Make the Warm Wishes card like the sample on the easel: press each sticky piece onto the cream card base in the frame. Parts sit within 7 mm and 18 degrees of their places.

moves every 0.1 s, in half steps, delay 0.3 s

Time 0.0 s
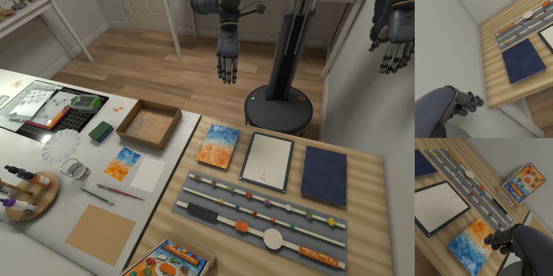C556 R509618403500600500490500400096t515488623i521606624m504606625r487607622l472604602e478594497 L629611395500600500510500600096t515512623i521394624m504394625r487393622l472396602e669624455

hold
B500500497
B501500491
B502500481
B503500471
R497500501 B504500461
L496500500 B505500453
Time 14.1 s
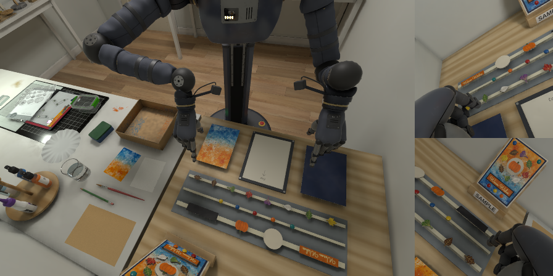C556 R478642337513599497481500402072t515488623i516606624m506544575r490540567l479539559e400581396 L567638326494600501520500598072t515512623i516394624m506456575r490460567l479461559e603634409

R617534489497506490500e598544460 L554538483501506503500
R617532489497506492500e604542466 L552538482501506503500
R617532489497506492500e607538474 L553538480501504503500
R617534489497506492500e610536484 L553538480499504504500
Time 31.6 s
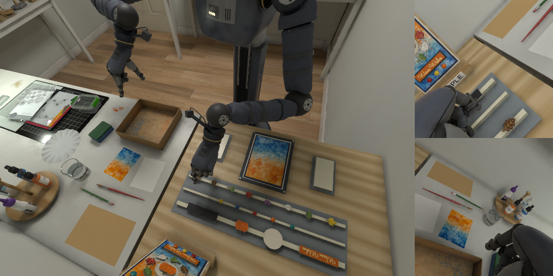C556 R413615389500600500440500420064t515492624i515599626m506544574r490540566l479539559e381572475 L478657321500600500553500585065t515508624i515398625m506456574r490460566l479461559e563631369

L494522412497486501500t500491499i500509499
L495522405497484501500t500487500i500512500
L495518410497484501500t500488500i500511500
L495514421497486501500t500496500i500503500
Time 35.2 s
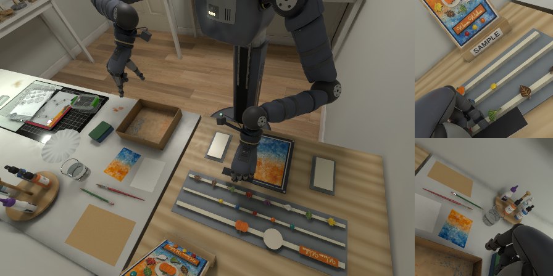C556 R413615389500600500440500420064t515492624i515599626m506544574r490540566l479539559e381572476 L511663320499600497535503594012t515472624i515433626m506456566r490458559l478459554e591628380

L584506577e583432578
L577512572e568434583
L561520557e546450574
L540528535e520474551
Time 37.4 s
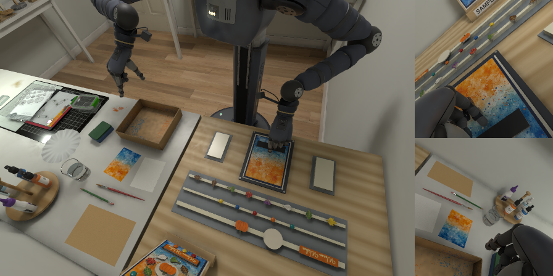C556 R413615389500600500440500420064t515492624i515599626m506544574r490540566l479539559e381572475 L544670350500600498535502594023t515479624i515426626m506456568r490459561l478459555e623606413

L500498500i500501500l501502503
L500496500
L500494500l500501501
L501492503502500501500l500500501
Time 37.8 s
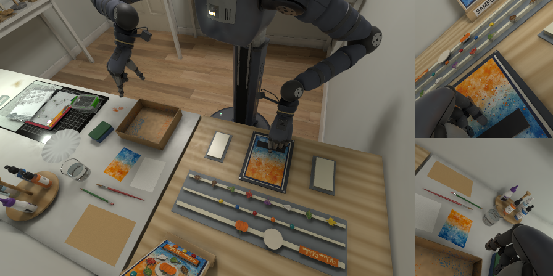C556 R413615389500600500440500420064t515492624i515599626m506544574r490540566l479539559e381572475 L544670350500600498535502594025t515480624i515425626m506456574r490460565l478459557e623606413

L502492505504500500500
L505492515513500494500
L509492525523500490500
L509500525523500492500
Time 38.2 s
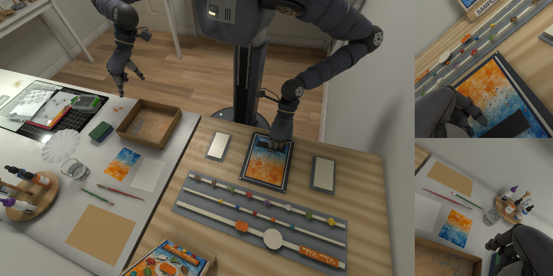C556 R413615389500600500440500420064t515492624i515599626m506544574r490540566l479539559e381572475 L544668351499600498535502594024t515481624i515426626m506456574r490460566l479461559e623606413

L504512512512500496500
L500516504
hold
Li500498500
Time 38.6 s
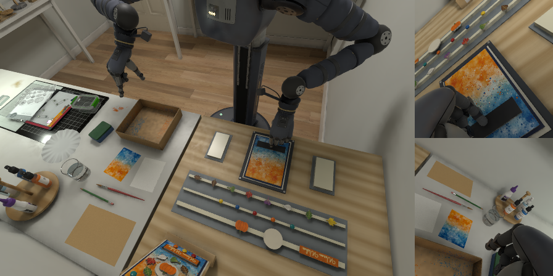C556 R413615389500600500440500420064t515492624i515599626m506544574r490540566l479539559e381572475 L546668356505599513535486593024t515481624i515426626m506456574r490460566l479461560e625603408

hold
hold
L501494503
L502482501i500498501
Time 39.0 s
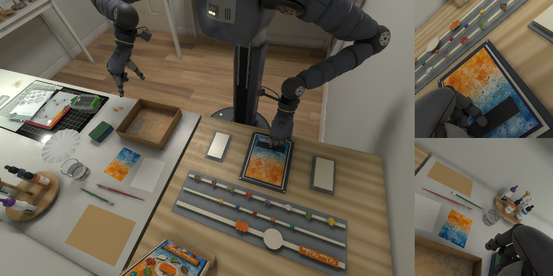C556 R413615389500600500440500420064t515492624i515599626m506544574r490540566l479539559e381572475 L546668356505599512535487593024t515481624i515427625m506456574r490460566l479461560e625603407

L503476488
L503480475
L508484447497500501500i500501500e503484460
L513488419496500500500
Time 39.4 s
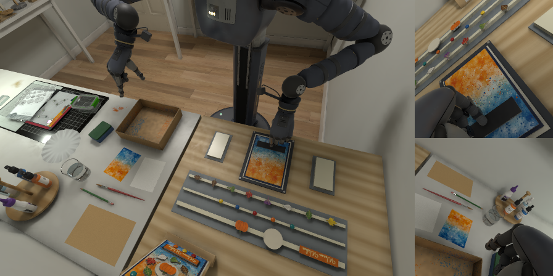C556 R413615389500600500440500420064t515492624i515599626m506544574r490540566l479539559e381572475 L546666355505599513535486593025t515481624i515425626m506456574r490460566l479461560e625602407

L515494398496500500500
L516496390495500502500
L517498388495500502500
L519498389495500502500e489480437
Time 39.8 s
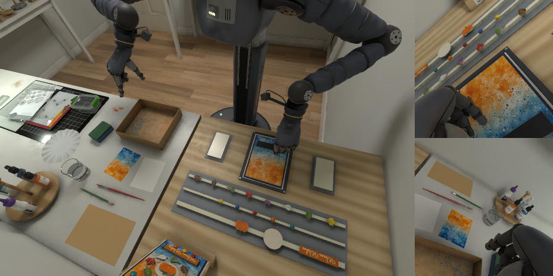C556 R413615389500600500440500420064t515492624i515599626m506544574r490540566l479539559e381572475 L549663342505599511535488593025t515481624i515425626m506456574r490460566l479461560e626599399

L519500389495500502500e484480438
L517500388492500503500e480484442
L517500388e476488443
L519500389495500502500
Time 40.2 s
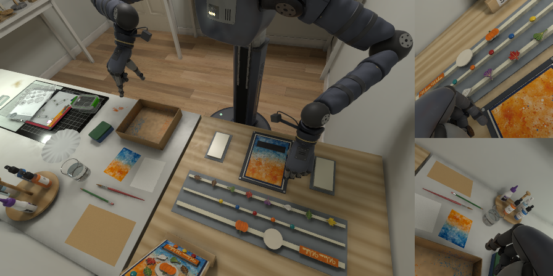C556 R413615389500600500440500420064t515492624i515599626m506544574r490540566l479539559e381572475 L552663317503600508535491593025t515481624i515425626m506456574r490460566l479461560e623595385

L517498388493500501500
L517500388493500501500
L517502388493500501500
L516504390493500501500
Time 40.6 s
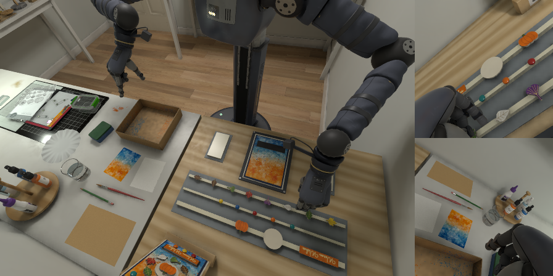C556 R413615389500600500440500420064t515492624i515599626m506544574r490540566l479539559e381572476 L556663292501600504535495593025t515481624i515425626m506456574r490460566l479461560e618593372

L515508398495500502500
L512514412495500502500
L507520440
L502526468
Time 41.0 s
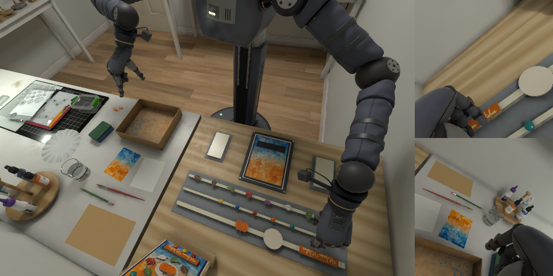C556 R413615389500600500440500420064t515492624i515599626m506544574r490540566l479539559e381572475 L560663267500600500535500594025t515481624i515425626m506456574r490460566l479461560e606599361

L500528489
L498528499
L499520502
hold
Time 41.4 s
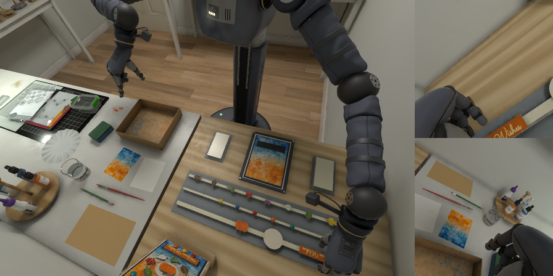C556 R413615389500600500440500420064t515492624i515599626m506544574r490540566l479539559e381572475 L562667255499600499535502594025t515481624i515425626m506456574r490460566l479461560e593604354

hold
hold
Lt500496500i500506500
Lt500488500i500514500
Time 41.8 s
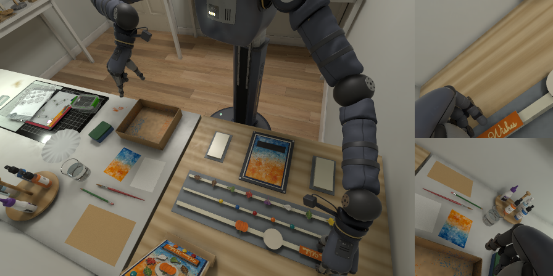C556 R413615389500600500440500420064t515492624i515599626m506544574r490540566l479539559e381572475 L562671255499600498535502594025t515481624i515425626m506456574r490460566l479461560e591606354

Lt500488500i501514500
Lt500489500i500508499
Lt500500499i500504499
Lt500498498i501508497m500500498r500500498l500500498
L500498500m500500497r500500497l501500497
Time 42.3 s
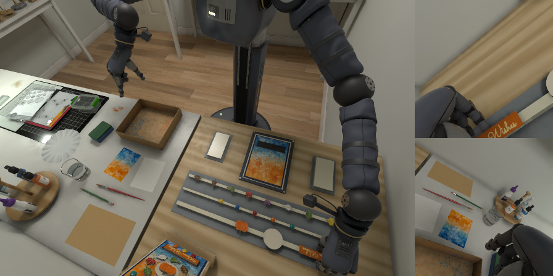C556 R413615389500600500440500420064t515492624i515599626m506544574r490540566l479539559e381572475 L562670255499600498535502594013t515474625i515434626m507456574r490460566l479461560e591606354

L500486500t501494499i501506499m500500497
L499474502t501493499m500500497r500500497l501500497
L497472512m500500497r500500497
L496476526m500500497l500500498
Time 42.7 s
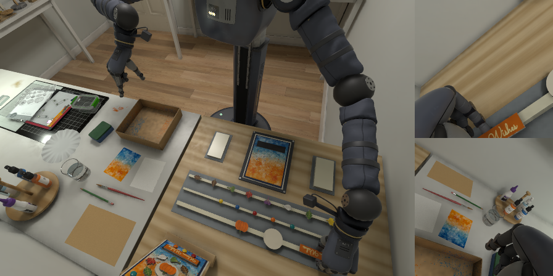C556 R413615389500600500440500420064t515492624i515599626m506544574r490540566l479539559e381572475 L562670255499600498535502594009t515472624i516440625m507456573r490460564l479461558e591606354

L493480555
L487484587m500500497r499499498l500499499
L479490610
L476496620
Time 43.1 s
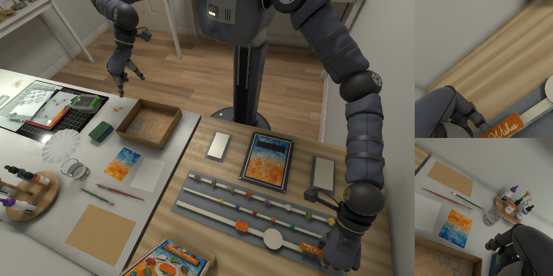C556 R413615389500600500440500420064t515492624i515599626m506544574r490540566l479539559e381572475 L561665258500600498535502594008t515471624i516439626m507456569r491460561l479461555e596603356

L474500623e559472556
L474500623e548488562
L476500624e539504569
L479500623
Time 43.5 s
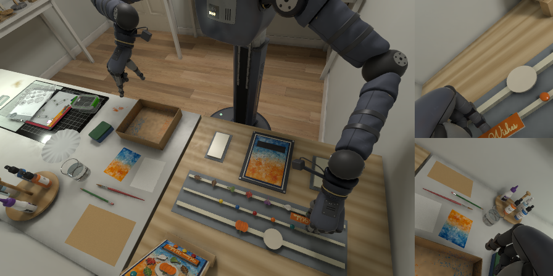C556 R414615389500600500440500420064t515492624i515599626m506544574r490540566l479539559e381572475 L558663280500600497535502594008t515471624i516439626m507456566r490459559l479460554e613596367

L479500623
L479500623
L479502621
L478504618
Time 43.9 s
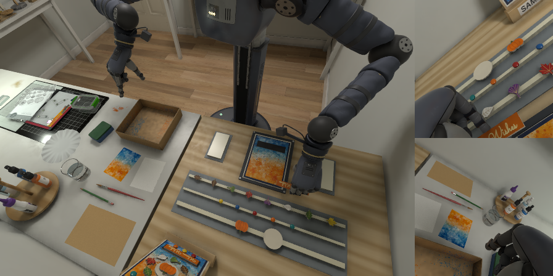C556 R413615389500600500440500420064t515492624i515599626m506544574r490540566l479539559e381572476 L552663307499600498535502594008t515471624i516439626m507456566r490459559l479460554e622596382

L479510612
L481516600e498518575
L488522568
L494526536
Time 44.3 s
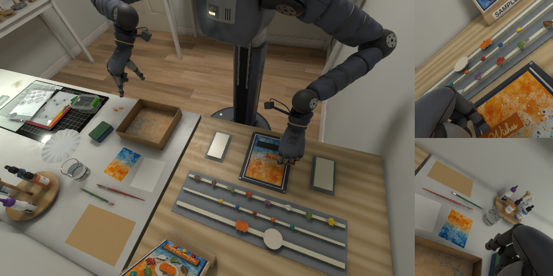C556 R413615389500600500440500420064t515492624i515599626m506544574r490540566l479539559e381572475 L547663334499600498535503594008t515471624i516439626m507456566r490459559l479460554e624603401

L499522514
L500516504
L500508500
hold
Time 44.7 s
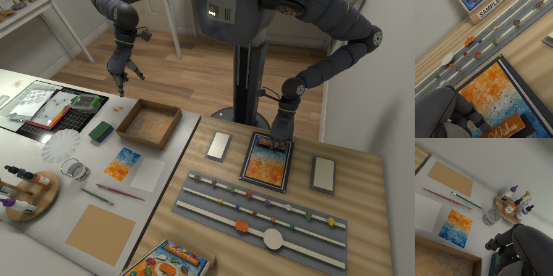C556 R413615389500600500440500420064t515492624i515599626m506544574r490540566l479539559e381572475 L544667350499600498535502594008t515471624i516439626m507456566r490459559l479460554e623606414

hold
Lt501496499i500504499l500500499
Lt500499500i500502500l500500499
L500500500t500501500i500499500l500500501
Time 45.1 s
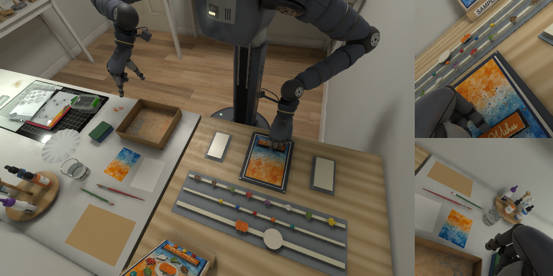C556 R413615389500600500440500420064t515492624i515599626m506544574r490540566l479539559e381572475 L544669351499600498535502594008t515471624i516439626m507456566r490459559l479460554e622607415

Lt500502500i500498500l500500501
Lt500503500i500497500
Lt500504500i500496500
Lt500512500i500487499m500501503r500500502l501500502
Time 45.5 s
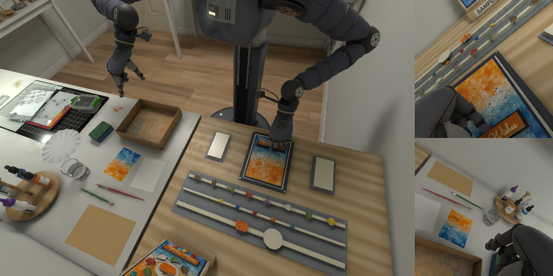C556 R413615389500600500440500420064t515492624i515599626m506544574r490540566l479539559e381572475 L544669351499600498535502594010t515472624i515438626m507456566r490459559l478460554e622607415

Lt500519500i500480499m500500505r500501504
Lt500520500i500478499r500501504l500500503
Lt500512500m499500505r500500504
Lr500500502l500500502
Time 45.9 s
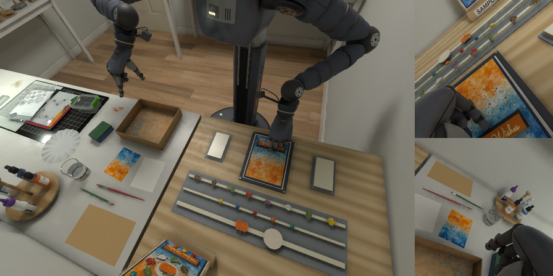C556 R413615389500600500440500420064t515492624i515599626m506544574r490540566l479539559e381572475 L544669351499600498535502594018t515477624i515433626m507456567r490459560l478460555e622607415

Lr500500502
Lm500500501
Lr500500501l501501501
hold
hold
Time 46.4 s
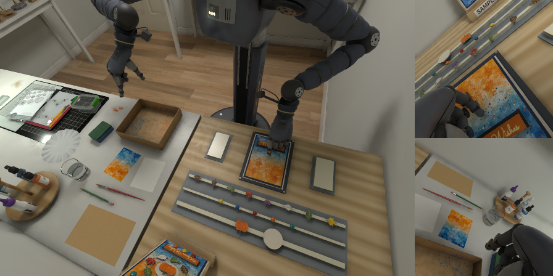C556 R413615389500600500440500420064t515492624i515599626m506544574r490540566l479539559e381572475 L544669351499600498535502594047t515496624i515411625m506457574r490460565l478460559e622607415

L500498500
L500496500
L499494502
L501490507503500499500
L506486517508500497500
L516488536518500492500
L521492549525500491500
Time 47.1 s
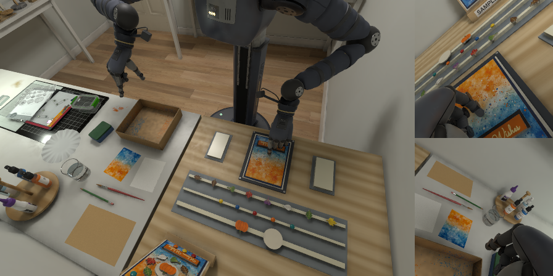C556 R413615389500600500440500420064t515492624i515599626m506544574r490540566l479539559e381572475 L544668351499600498535502594047t515496624i515411625m506457574r490460566l479461559e623607415

L514504536517500494500
L504514512
L499512502503500499500
hold
